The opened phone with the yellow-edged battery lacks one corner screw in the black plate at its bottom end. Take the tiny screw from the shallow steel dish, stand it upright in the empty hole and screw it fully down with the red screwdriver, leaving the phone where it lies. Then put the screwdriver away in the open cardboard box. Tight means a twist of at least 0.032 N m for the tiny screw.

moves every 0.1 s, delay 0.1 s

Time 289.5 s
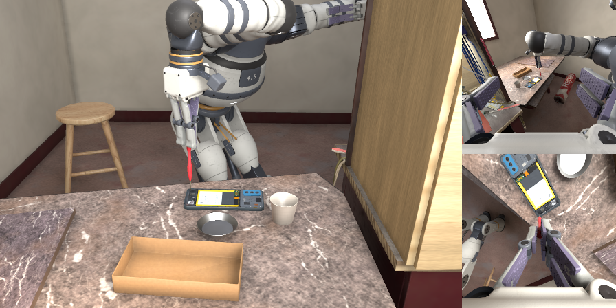C525 R485581450500600500436500423006e530527499 L582532546426507433435516574120e620537651

R501501498500561500500
R500502498500561500500e501512496
R500502499499561500500
R499501499500561500500e501513497
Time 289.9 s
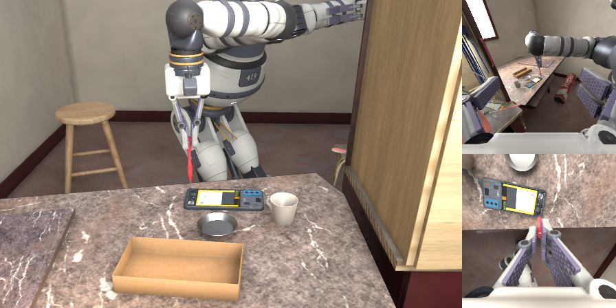C525 R485581449500600500400500493006e531530498 L582532546426507433435516574120e620537651

R500501499500548500500
R500501499500527500500
hold
hold
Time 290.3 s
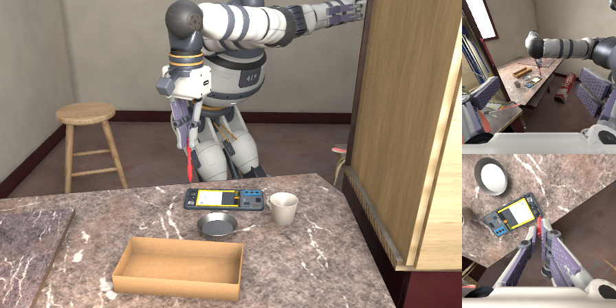C525 R485581449500600500411500545006e531533498 L582532546426507433435516574120e620537651

hold
R500498500
R500496500500496500500
R500496500500478500500
R500498500500457500500e499493501
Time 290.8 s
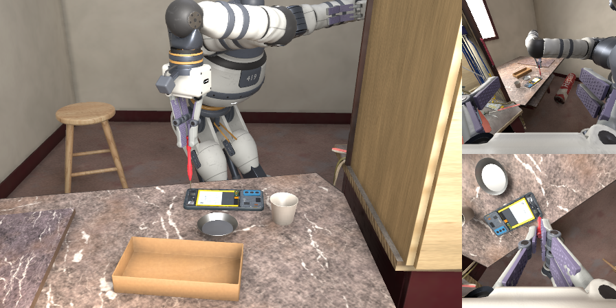C525 R485580449500600500409500542006e531533498 L582532546426507433435516574120e620537651

R500499501500445500500
R500500501500442500500e500494502
R500500501500442500500
R500500500500441500500
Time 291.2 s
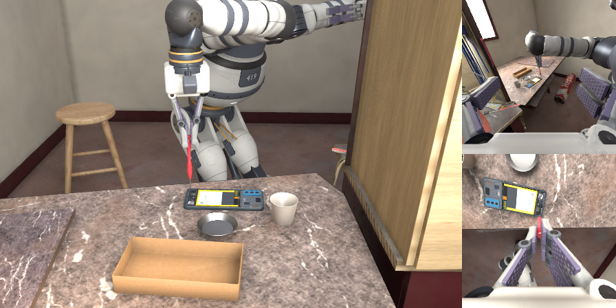C525 R485580449500600500404500472006e531530498 L582532546426507433435516574120e620537651

R500500500500441500500e499490503
R499500501500441500500
R500500501500442500500e499491503
R500499500500442500500
